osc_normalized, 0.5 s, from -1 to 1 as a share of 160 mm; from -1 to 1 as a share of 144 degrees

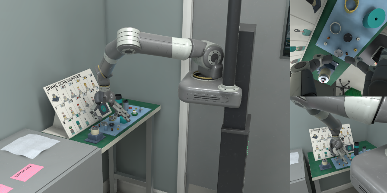R 598 -19 61, 0 0 -100, -94 -34 0, 33, tips 0 -29 158, 30 125 157, 0 27 160, -30 125 157. Base. Camera -200 1776 899, 29 -90 -34, -95 -30 0

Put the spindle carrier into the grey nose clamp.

[-0.002, -0.004, -0.158, 0.000, 0.000, 0.000, 0.57, 0.000, 0.000, 0.000, 0.000, 0.000, 0.000, 0.000, 0.000, 0.000, 0.000, 0.000, 0.000, 0.000, 0.000, 0.000]
